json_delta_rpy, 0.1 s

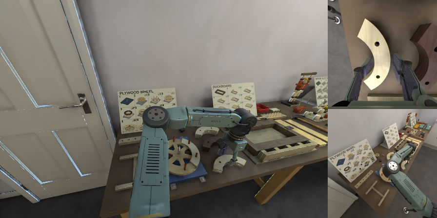R 540 -420 32, -1 0 -100, 100 0 -1, 55. Base. Camera 245 -19 534, 85 -19 -49, -21 -98 0

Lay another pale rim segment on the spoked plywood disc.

{"arm": {"position": {"x": -0.4, "y": -0.2, "z": 0.2}, "grip": 0.25}}
